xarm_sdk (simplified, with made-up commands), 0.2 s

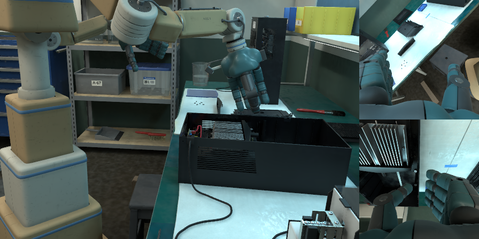R 474 -621 950, 23 -26 -94, 72 69 -1, 35, tips 0 -32 180, 43 29 184, 14 29 184, -14 29 184, -43 29 184. L 571 78 1009, 31 -72 -63, -92 -7 -38, 156, tips 0 97 180, 43 -93 183, 14 -93 183, -14 -93 183, -43 -93 183. Camera -424 -1274 1225, 63 71 -30, 75 -66 2
right.set_servo_cartesian([473.5, -621.1, 949.6, -179.3, 20.3, 133.9])
right.set_gripper_position(191)
right.move_thumb(0.0, -32.2, 180.5)
right.move_index(42.7, 28.7, 184.0)
right.move_middle(14.2, 28.7, 184.0)
right.move_ring(-14.2, 28.7, 184.0)
right.move_little(-42.7, 28.7, 184.0)
left.set_servo_cartesian([571.1, 78.1, 1008.9, -148.8, -43.0, -108.3])
left.set_gripper_position(850)
left.move_thumb(0.0, 96.6, 180.2)
left.move_index(42.7, -93.4, 183.4)
left.move_middle(14.2, -93.4, 183.4)
left.move_ring(-14.2, -93.4, 183.4)
left.move_little(-42.7, -93.4, 183.4)

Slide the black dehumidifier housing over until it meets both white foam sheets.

right.set_servo_cartesian([473.7, -621.4, 946.9, -179.4, 20.3, 133.8])
right.set_gripper_position(193)
right.move_thumb(0.0, -32.2, 180.4)
right.move_index(42.7, 28.2, 183.9)
right.move_middle(14.2, 28.2, 183.9)
right.move_ring(-14.2, 28.2, 183.9)
right.move_little(-42.7, 28.2, 183.9)
left.set_servo_cartesian([571.0, 78.1, 1008.9, -148.7, -43.0, -108.3])
